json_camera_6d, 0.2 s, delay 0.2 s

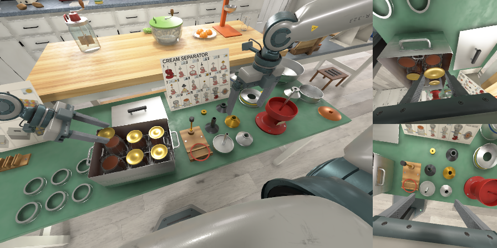R 227 -66 548, 0 61 79, 95 -25 20, 128. L -321 34 557, 61 31 73, -32 -75 58, 66. Base. Camera 653, 0 -61 -79
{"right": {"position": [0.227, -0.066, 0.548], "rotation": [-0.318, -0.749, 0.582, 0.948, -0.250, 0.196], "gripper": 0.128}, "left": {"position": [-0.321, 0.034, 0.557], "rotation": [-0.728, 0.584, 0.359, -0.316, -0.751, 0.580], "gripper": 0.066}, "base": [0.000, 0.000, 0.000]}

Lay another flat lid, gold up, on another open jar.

{"right": {"position": [0.227, -0.066, 0.548], "rotation": [-0.318, -0.749, 0.581, 0.948, -0.250, 0.196], "gripper": 0.128}, "left": {"position": [-0.320, 0.055, 0.586], "rotation": [-0.722, 0.588, 0.364, -0.316, -0.748, 0.583], "gripper": 0.056}, "base": [0.000, 0.000, 0.000]}
